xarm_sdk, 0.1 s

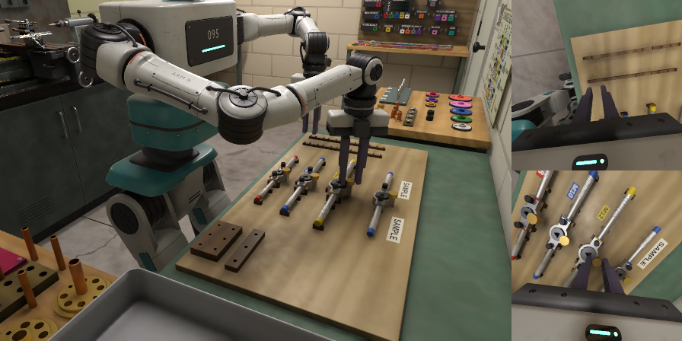R 505 24 65, 0 0 -100, 88 47 0, 26. L 315 277 77, 0 0 -100, 100 2 0, 21. Base. Camera 656 -789 483, -40 80 -45, 89 45 0
right.set_servo_cartesian([504.6, 24.1, 65.4, 179.9, 0.2, 117.8])
right.set_gripper_position(175)
left.set_servo_cartesian([314.7, 277.3, 77.3, -180.0, 0.0, 91.1])
left.set_gripper_position(138)
base.move(0.0, 0.0, 0.0)

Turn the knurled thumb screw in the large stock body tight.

right.set_servo_cartesian([504.6, 24.1, 66.4, 179.9, 0.2, 147.8])
base.move(-0.1, 0.0, 0.0)
